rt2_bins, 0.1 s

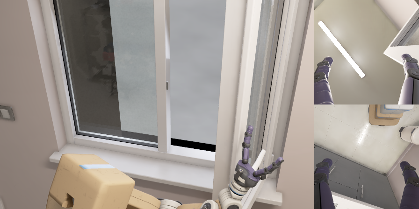R 358 -282 1360, 0 0 -100, 0 100 0, 126, tips 0 -74 146, 0 74 147. L 548 90 1728, 35 -2 94, -21 97 10, 126, tips 0 75 146, 0 -74 147. Camera 143 -685 2342, 10 86 -50, 99 -13 -3

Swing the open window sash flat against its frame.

0 128 128 128 128 128 128 0 128 128 128 128 128 128 128 129 127 128 128 128 0 128 128 128 128 128 128
